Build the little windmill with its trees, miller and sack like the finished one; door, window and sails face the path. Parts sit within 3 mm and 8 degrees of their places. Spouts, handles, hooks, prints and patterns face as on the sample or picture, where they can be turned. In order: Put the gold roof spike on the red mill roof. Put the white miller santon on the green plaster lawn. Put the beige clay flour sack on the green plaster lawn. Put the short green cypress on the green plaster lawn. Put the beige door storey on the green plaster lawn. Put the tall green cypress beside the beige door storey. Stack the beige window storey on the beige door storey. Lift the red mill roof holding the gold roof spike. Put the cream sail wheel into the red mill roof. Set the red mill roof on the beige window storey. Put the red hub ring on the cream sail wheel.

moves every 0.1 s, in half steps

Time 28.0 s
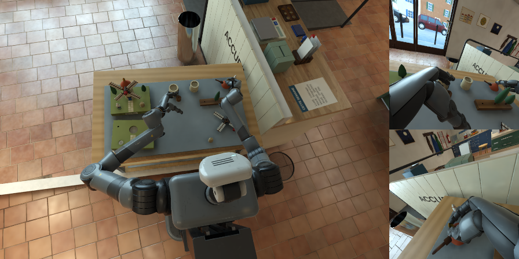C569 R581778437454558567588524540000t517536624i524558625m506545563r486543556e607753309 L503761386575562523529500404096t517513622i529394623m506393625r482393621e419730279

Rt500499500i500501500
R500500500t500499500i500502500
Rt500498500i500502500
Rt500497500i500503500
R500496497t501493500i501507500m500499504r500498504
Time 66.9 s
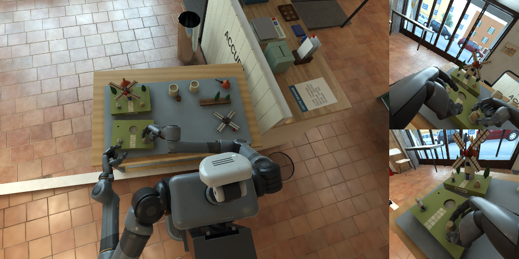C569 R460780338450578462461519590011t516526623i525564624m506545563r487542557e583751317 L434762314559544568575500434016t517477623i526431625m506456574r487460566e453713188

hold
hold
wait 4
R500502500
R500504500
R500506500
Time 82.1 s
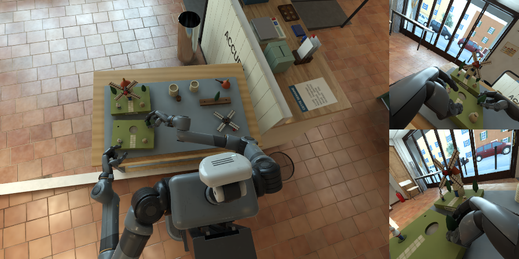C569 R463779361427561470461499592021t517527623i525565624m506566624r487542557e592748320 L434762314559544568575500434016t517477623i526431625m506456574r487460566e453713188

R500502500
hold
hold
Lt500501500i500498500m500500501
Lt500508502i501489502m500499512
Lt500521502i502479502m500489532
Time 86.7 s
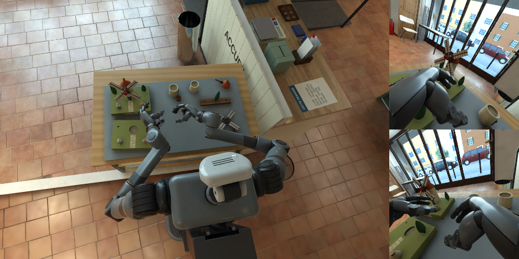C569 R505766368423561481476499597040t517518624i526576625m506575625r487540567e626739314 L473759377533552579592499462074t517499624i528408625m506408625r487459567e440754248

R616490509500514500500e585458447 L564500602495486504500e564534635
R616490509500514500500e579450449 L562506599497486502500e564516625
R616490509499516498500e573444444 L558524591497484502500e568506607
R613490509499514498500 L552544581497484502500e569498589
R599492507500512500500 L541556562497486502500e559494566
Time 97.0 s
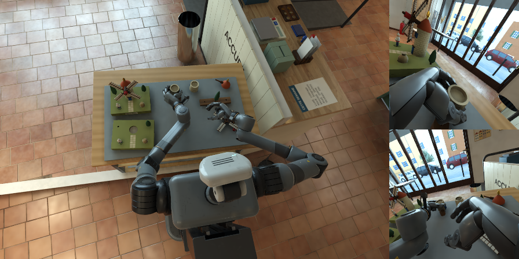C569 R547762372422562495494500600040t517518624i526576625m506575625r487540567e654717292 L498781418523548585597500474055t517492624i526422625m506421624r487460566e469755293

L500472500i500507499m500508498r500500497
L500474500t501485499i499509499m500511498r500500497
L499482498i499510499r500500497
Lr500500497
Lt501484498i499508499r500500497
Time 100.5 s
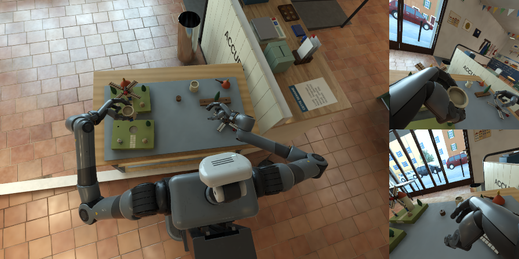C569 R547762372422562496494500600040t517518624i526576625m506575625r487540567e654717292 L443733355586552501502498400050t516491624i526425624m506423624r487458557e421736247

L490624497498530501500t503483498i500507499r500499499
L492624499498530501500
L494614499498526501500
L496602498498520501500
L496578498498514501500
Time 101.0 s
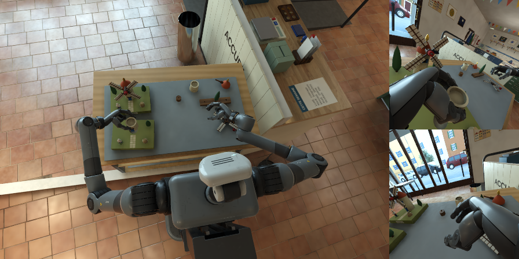C569 R547762372422562496494500600040t517518624i526576625m506575625r487540567e653717292 L442764354583551480478497402050t517490623i526425624m506423624r486457556e425742256

L496556498501508502500
L499530498501502502500
L500514500
L500504500
L500500500
hold
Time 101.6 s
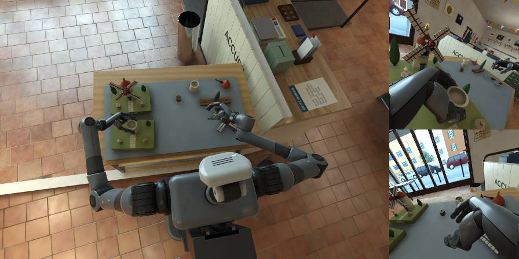C569 R547762372422562495494500600040t517518624i526576625m506575625r487540567e653717292 L441771354583552478476497403050t517490623i526425624m506423624r486457556e426743258

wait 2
Lt501484499i500507499
L497500500
L493502501
L494502502
L497506502
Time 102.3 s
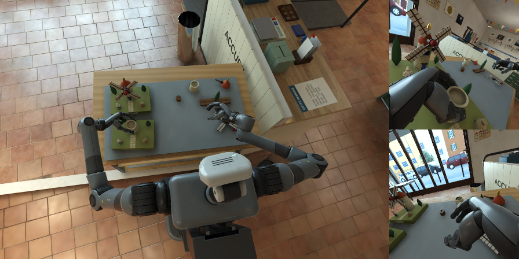C569 R547762372422562495494500600040t517518624i526576625m506575625r487540567e654717292 L440772354583552478476497403050t517491623i526425624m506423624r486457556e426743259

L500510500
L499510498500502500500
L499512498
L502510499503502500500
L502508499503504500500
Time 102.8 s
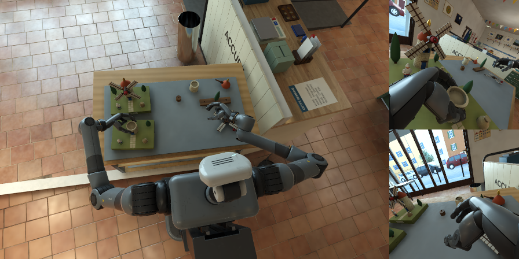C569 R547762372422562495494500600040t517518624i526576625m506575625r487540567e654717292 L440775354582552477475498403050t517491623i526425624m506423624r486457556e427744260

L499504498
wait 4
Lt500492500i500503500m500505499
Lt499500500i500501500m500501500
Lt500501500i500499500m500499500
L500500500t500501500i500498500m500498500
Lt500502500i500497500m500498500
Lt500502500i500497500m500497500
L496496501t500508500i501489500m500490500r500501504
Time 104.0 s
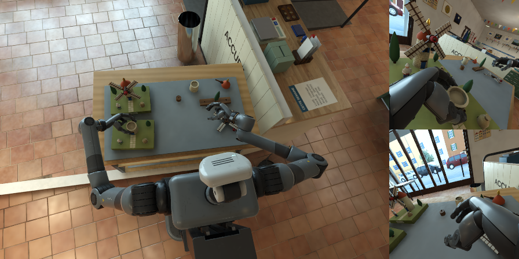C569 R547762372422562496494500600040t517518624i526576625m506575625r487540567e653717292 L440775354582552477474498404058t517494624i526421625m506420624r486457556e427744260

L491492502i501488500m500489500r500501505
L482482506t500504500r500501505
L475474510t500495500i500504500m500505500r500502507
L481466518t500489500i499512500m500511500
L496462524t500488500m500511500
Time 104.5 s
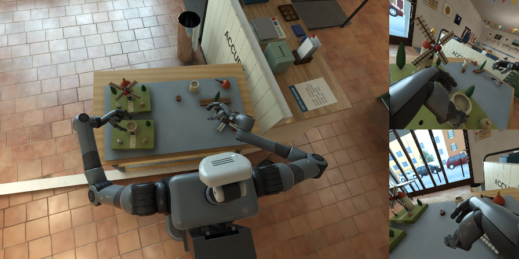C569 R547762372422562496494500600040t517518624i526576625m506575625r487540567e653717292 L435768357582552477474498404058t517493624i527419625m506418625r487460566e425741263

L530464532501498502500t500489500i500505500m500505500r500500502
L566474540t500498500
L594484543t500494499i500504499m500504499r500500499
L606492545501498502500t500498500i500501500m500501500r500499500
L612498547t500496500i500502500m500502500r500500499
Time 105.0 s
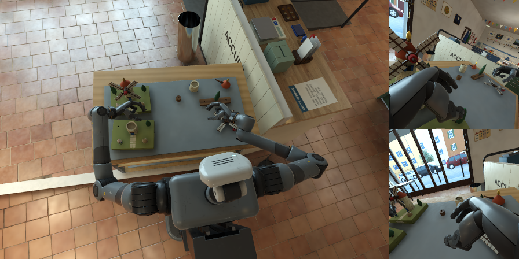C569 R547762372422562496494500600040t517518624i526576625m506575625r487540567e653717292 L457763369581554478475499403044t517484623i526424624m506423624r487460566e428744268

L612498547t500499500i500498500m500499500r500500501
L610500547501498502500i500499500m500499500
L611500548
L611500548
L612500547501498502500
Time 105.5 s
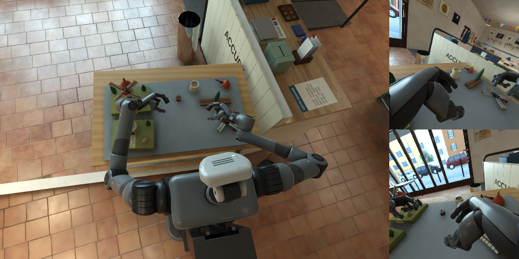C569 R547762372422562496494500600040t517518624i526576625m506575625r487540567e653717292 L488763382581555478475499403045t517483623i526422625m506422624r487460567e436748279

L611502548501496502500
L608502548
L611500548503498500500
L611502548
L611502548501496502500
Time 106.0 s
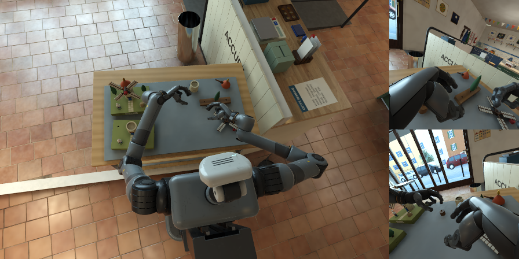C569 R547762372422562496494500600040t517518624i526576625m506575625r487540567e653717292 L519763396581555480476500403045t517483623i526422625m506422624r487460567e450749293

L609504549
L605512548
L600522544501498502500e556476553
L588530538e538466552
L567534531500496503500e529466544
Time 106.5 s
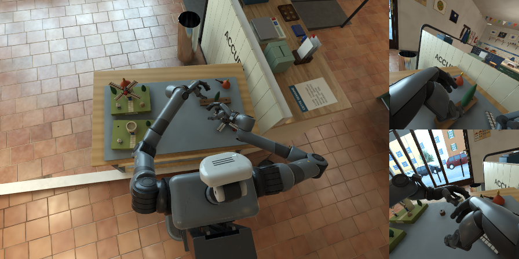C569 R548762372422562496494500600040t517518624i526576625m506575625r487540567e654717292 L546768407580557481477500403045t517483623i526422625m506422624r487460567e465743308

L543528523e525476529
L521518514
L508510504
hold
hold
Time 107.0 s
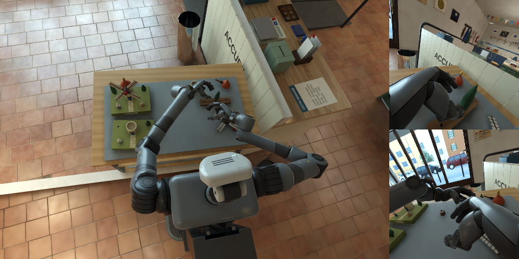C569 R547762372422562496494500600040t517518624i526576625m506575625r487540567e654717292 L551771409580557482478500402045t517483623i526422625m506422624r487460567e469739313

L498500501
hold
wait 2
L504502499
L510506497e498496504
L522514493e498492507
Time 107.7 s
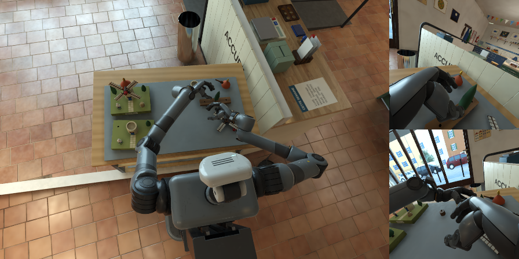C569 R547762372422562495494500600040t517518624i526576625m506575625r487540567e654717292 L553772409580557482478500402045t517483623i526422625m506422624r487460567e469739313

L531520491501500502500
L532520493
L531518494
L524514494
L516510495t500497500i500503500m500502500
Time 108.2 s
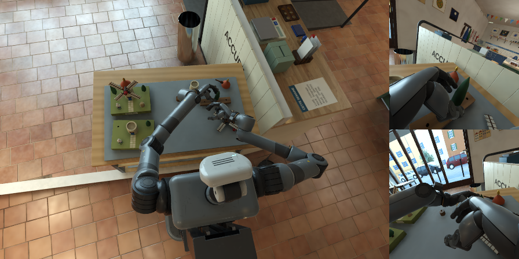C569 R548762372422562496494500600040t517518624i526576625m506575625r487540567e654717292 L561777407580558482478500402045t517483623i526422625m506422624r487460567e473739314

L510506497t500495500i500505500m500505500
L504504499
Lt500496500i500505500m500505500
Lt500497500i500505500m500505500
Lt499497500i500505500m500505500
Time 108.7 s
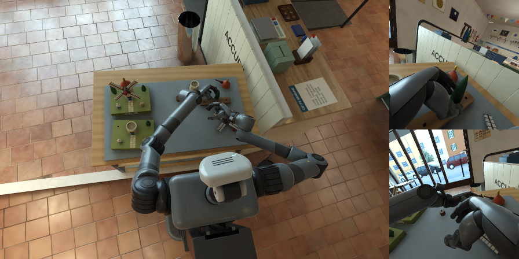C569 R547762372422562495494500600040t517518624i526576625m506575625r487540567e654717292 L562778407580558482478500402031t517478623i526430625m506430624r487460567e475739314

Lt499497500i500505500m500505500
Lt500497500i500505500m500505500
Lt500496500i500505500m500505500
Lt500496500i500505500m500505500
Lt500498500i500501500m500501500
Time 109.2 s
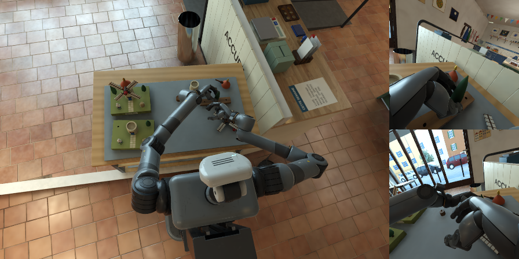C569 R547762372422562496494500600040t517518624i526576625m506575625r487540567e654717292 L562778407580558482478500402024t517476624i525436625m506436625r487460567e475739314

L500494500t501490498i500504499m500503499r500500498
L500486500t502483496i500507498m500506497r500500497
L500474500t502481494i499508497m500508496
L499468498t502481495i499511497m500510496r500500497
L499472498r500500497
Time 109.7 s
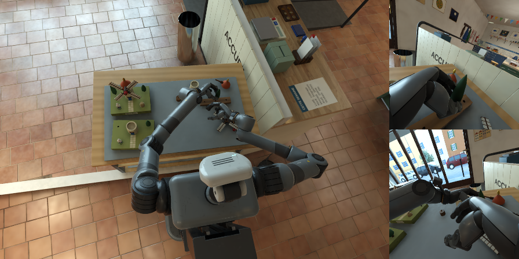C569 R547762372422562495494500600040t517518624i526576625m506575625r487540567e654717292 L562772407580558482478500402021t517473623i525436625m506436624r487460563e473738314

L502480499502502499500r500500497
Lr500500497
hold
Lr500500497
hold
hold
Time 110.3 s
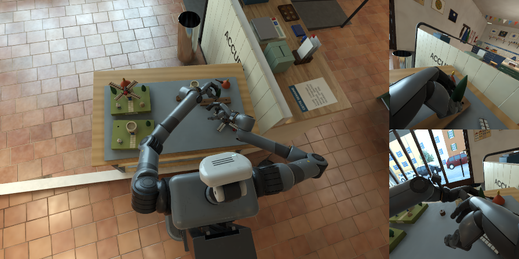C569 R547762372422562495494500600040t517518624i526576625m506575625r487540567e654717292 L562770407580558482477501403021t517474623i525436625m506436624r487460558e472738314

L494490499500496500500r500499499e484498499
L489476496500492500500e472500496
L480454490500486500500
L472432484498480501500r500499499
L456422476498474501500
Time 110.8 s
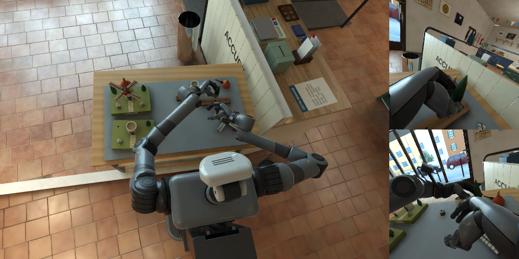C569 R547762372422562495494500600040t517518624i526576625m506575625r487540567e653717292 L558761406581558490488500401021t517474623i525436625m506436624r487459557e465740311

L440424471500470500500
L420444466502468499500
L404466461500470500500
L393486456500472500500
L387498456500472500500
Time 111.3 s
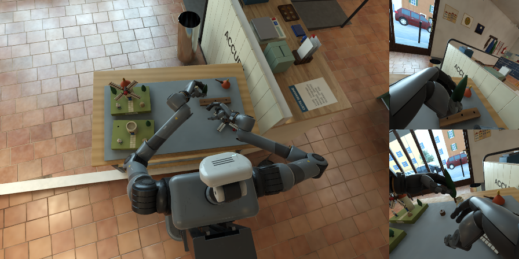C569 R547762372421562495494500600040t517518624i526576625m506575625r487540567e654717292 L535747397580558514517501401021t517474623i525436625m506436624r487458557e454750293

L383502454500472500500
L383502454500472500500
L386502454498472501500
L386502454498472501500
L383502454498472501500e471502414
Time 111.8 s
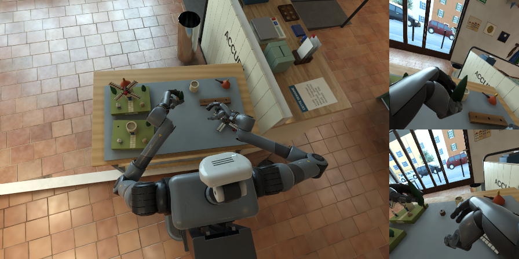C569 R547762372422562495494500600040t517518624i526576625m506575625r487540567e654717292 L502747385573558536543501410021t517474623i525436625m506436624r487458557e445756269

L384502455500472500500e475498416
L386502457500472500500e485496418
L384502455500472500500e490492419
L386502457498472501500e496490422
L384502455498470501500e502488428
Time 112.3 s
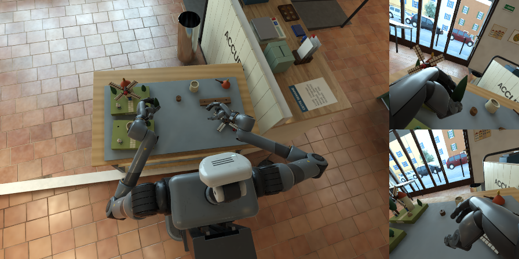C569 R547762372422562495494500600040t517518624i526576625m506575625r487540567e654717292 L470747373561558554566501425021t517474623i525436625m506436624r487458557e441754246

L383502457500470500500e505488431
L384504458500472500500e508490438
L387506459498470501500e512492447
L390514459498468501500e519494452
L401530463501468502500
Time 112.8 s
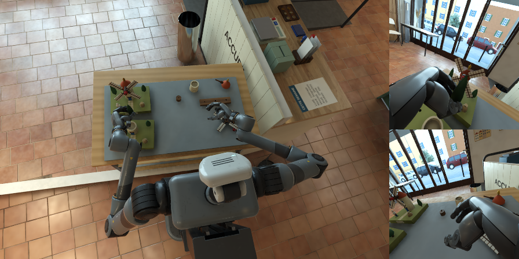C569 R547762372422562495494500600040t517518624i526576625m506575625r487540567e654717292 L438748362543558569584501446021t517474623i525436625m506436624r487458557e443751230

L411548467501468502500
L431566473500470500500
L448576482498474501500t501481495m500508498r500499500
L469566489498482501500
L485550494500490500500
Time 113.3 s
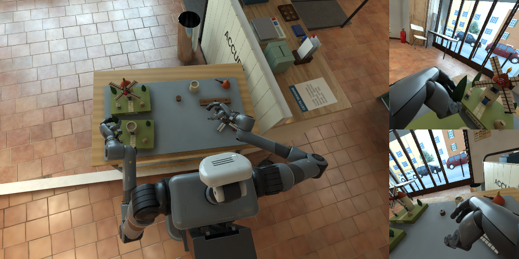C569 R547762372422562496494500600040t517518624i526576625m506575625r487540567e654717292 L420765355525559577595501468021t516474623i525436625m506436625r486457557e458756226

L493532498
L497516500
hold
hold
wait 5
L499500498
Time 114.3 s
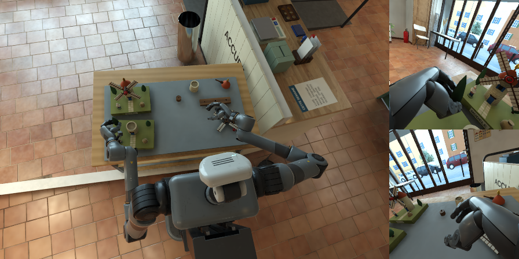C569 R547762372422562496494500600040t517518624i526576625m506575625r487540567e654717292 L420769355523559577595501470021t516474623i525436625m506436625r486457557e460757226

L497502500t502481495m500509496
L496504498
L494504499
L497506500e496498498
L500508500e499500498
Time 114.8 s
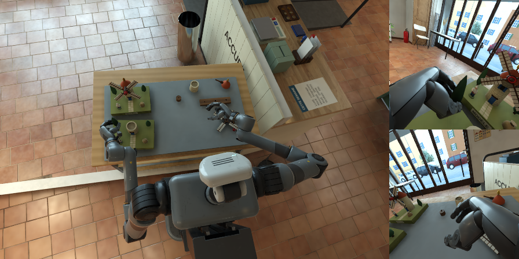C569 R547762372422562496494500600040t517518624i526576625m506575625r487540567e654717292 L419770355524559577595501470021t516474624i525436625m506436625r486457557e460756226

L500512500e502500499
L498514501
L498516501497500500500
L500516503494500499500
L500514503
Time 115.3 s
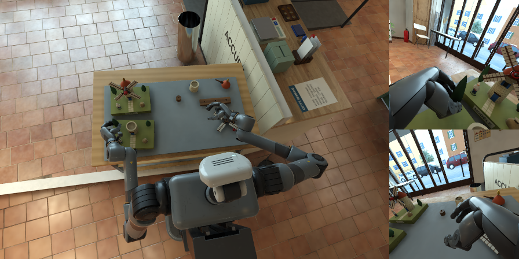C569 R547762372422562496494500600040t517518624i526576625m506575625r487540567e653717292 L419774355524560576595501470021t516474624i525437625m506436625r486457557e460757227

L498510501497500500500
hold
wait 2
L500500500
Lt503481495
hold
